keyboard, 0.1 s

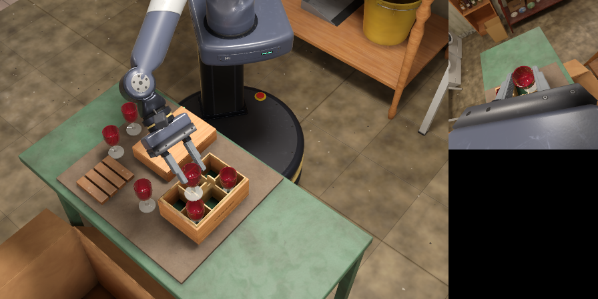R -98 1042 735, 50 65 -58, -76 0 -65, 41. Base. Camera 1260, -2 79 61, 100 2 0

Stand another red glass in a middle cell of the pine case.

> d11 f3 w6 q2 x10
